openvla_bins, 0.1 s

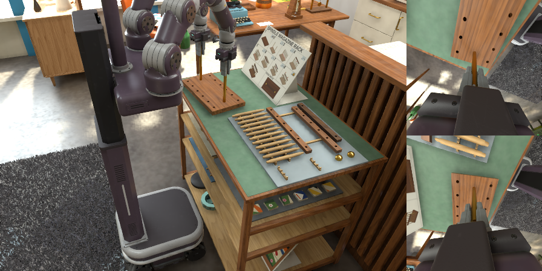R 105 -300 1530, 1 79 62, -71 44 -56, 14. L -15 -440 1713, 0 78 62, -81 37 -46, 14. Base. Camera 908, -1 -79 -62

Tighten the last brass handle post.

128 128 128 128 129 129 0 128 128 128 128 128 128 0 128 128 128
